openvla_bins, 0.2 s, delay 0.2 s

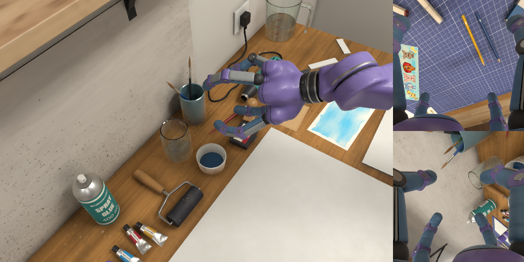R 67 -74 717, -78 4 63, -20 93 -30, 106, tips 0 -63 179, 62 0 179, 0 62 179, -62 0 179. L -255 545 386, 8 61 79, 37 -75 54, 195, tips 0 110 179, 110 0 179, 0 -110 179, -110 0 179. Camera 1508, -8 -60 -79

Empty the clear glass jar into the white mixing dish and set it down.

111 138 135 128 145 105 139 128 128 128 128 128 128 128 128 128 128 128 128 128 128 128 128 128 128 255 128 128 128 128 128 128 128 128 128 128 128 128
